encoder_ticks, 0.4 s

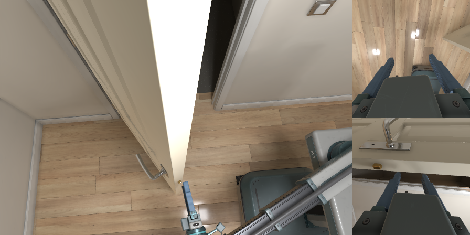R joints -26 148 124 -82 -107 7, 692 -113 1093, 14 -98 -13, -5 -14 99, 48. L joints 10 152 191 0 -90 0, 782 300 886, 0 0 -100, 18 -98 0, 80. Torso joints 636. Camera 723 -49 2014, -2 -33 -94, -100 8 -1
1757,148,124,1114,829,2122,48,2162,152,191,2049,1022,2049,80,636

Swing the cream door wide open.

1814,112,90,1011,988,2051,48,2162,152,192,2049,1022,2049,80,636
